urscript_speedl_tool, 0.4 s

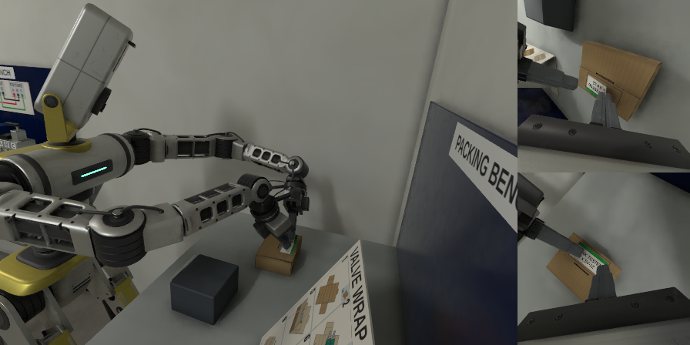R 95 439 693, 45 85 27, 52 0 -86, 0. L 118 453 763, -8 78 -62, 25 62 74, 0. Base. Camera 1382, 2 33 94, 100 -5 0

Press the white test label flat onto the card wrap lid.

speedl(in_tool([0.011, -0.025, 0.061, 0.00, 0.00, 0.00]), a=5) # right
rq_move(255) # right
speedl(in_tool([0.000, 0.000, 0.000, 0.00, 0.00, 0.00]), a=5) # left
rq_move(255) # left
set_base([0.000, 0.000, 0.000])
